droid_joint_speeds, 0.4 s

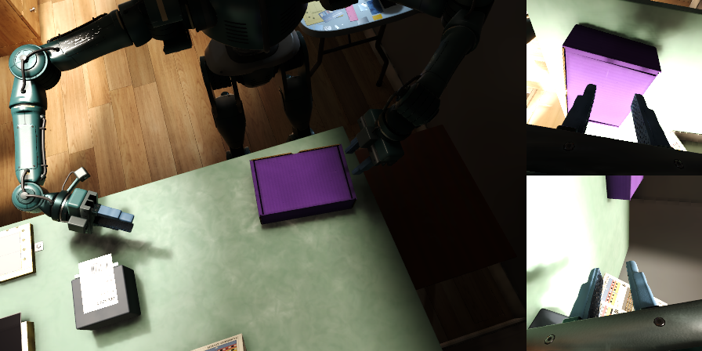R joints 86 83 -101 74 -10 68 -26, 483 -424 422, 44 84 -30, -13 39 91, 30. L joints 98 40 -89 90 -67 78 -44, 498 108 447, -2 -42 -91, 100 -6 1, 44. Torso joints 441. Base. Camera 817 -151 1259, -39 6 -92, 27 96 -6

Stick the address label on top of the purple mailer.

[-0.11, 0.04, 0.01, -0.62, 0.16, 0.30, 0.88, 0.73, 0.00, 0.00, 0.00, 0.00, 0.00, 0.00, 0.00, 0.60, 0.000, 0.000, 0.000, 0.000]
